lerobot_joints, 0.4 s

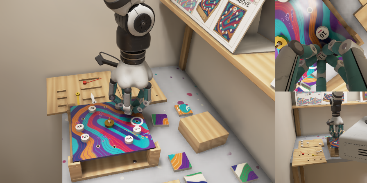R joints 43 36 113 0 31 20, 416 -327 88, 0 0 -100, 46 -89 0, 16, tips 0 -16 146, 16 -5 144, 10 13 146, -9 13 146, -15 -5 146. Torso joints 787. Base. Camera -54 -497 510, 77 25 -59, 35 -94 5
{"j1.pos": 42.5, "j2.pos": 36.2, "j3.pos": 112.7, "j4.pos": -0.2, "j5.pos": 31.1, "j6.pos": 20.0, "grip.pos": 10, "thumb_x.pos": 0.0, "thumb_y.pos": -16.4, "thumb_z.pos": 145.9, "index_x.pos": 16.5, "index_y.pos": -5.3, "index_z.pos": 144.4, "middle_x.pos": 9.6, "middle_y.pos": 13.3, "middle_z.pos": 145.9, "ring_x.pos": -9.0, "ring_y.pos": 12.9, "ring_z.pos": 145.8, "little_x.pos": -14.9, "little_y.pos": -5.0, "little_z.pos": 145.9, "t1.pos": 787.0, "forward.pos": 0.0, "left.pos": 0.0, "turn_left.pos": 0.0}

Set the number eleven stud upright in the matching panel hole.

{"j1.pos": 42.4, "j2.pos": 37.4, "j3.pos": 112.3, "j4.pos": -0.2, "j5.pos": 30.4, "j6.pos": 21.9, "grip.pos": 1, "thumb_x.pos": 0.0, "thumb_y.pos": -12.0, "thumb_z.pos": 144.0, "index_x.pos": 13.7, "index_y.pos": -5.2, "index_z.pos": 143.0, "middle_x.pos": 6.0, "middle_y.pos": 8.9, "middle_z.pos": 143.1, "ring_x.pos": -6.9, "ring_y.pos": 9.5, "ring_z.pos": 144.0, "little_x.pos": -10.8, "little_y.pos": -3.3, "little_z.pos": 144.0, "t1.pos": 787.0, "forward.pos": 0.1, "left.pos": 0.0, "turn_left.pos": 0.0}
